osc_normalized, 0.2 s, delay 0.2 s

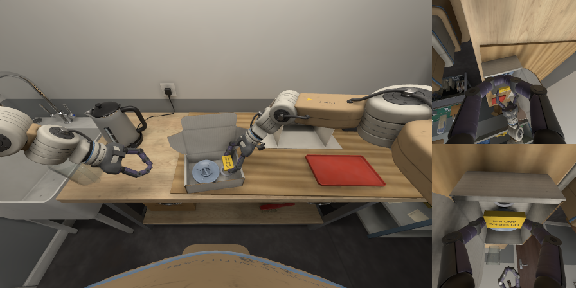R 441 -51 97, -7 50 -86, -99 -13 0, 65, tips 0 -40 146, 0 41 147. L 374 236 169, 30 -51 -81, 95 16 26, 0, tips 0 6 143, 0 -5 144. Base. Head 0 48. Camera 95 2 595, 67 0 -75, 0 -100 0

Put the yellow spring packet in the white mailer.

[-0.004, 0.001, -0.112, 0.000, 0.000, 0.000, 0.21, 0.000, 0.000, 0.000, 0.000, 0.000, 0.000, 0.001, 0.002, -0.001, 0.000, 0.000, 0.000, 1.00, 0.000, -0.023, -0.009, 0.000, 0.033, -0.016, 0.000, 0.000, 0.000, 0.000, 0.000]
